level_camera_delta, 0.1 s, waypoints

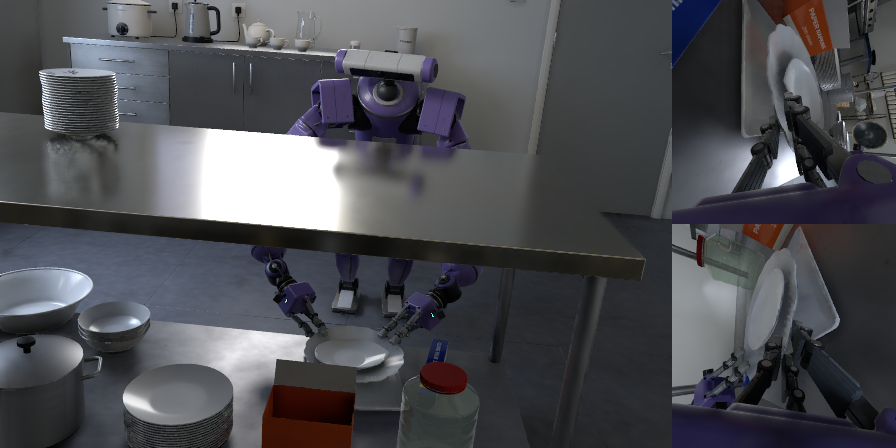R 12 908 1692, 59 45 -67, -37 89 27, 7. L 218 907 1673, -71 44 -54, -41 -89 -18, 13. Camera 989, 2 32 95, 100 -6 0

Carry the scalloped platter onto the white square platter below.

R496517459498500503493 L495519458498500497487
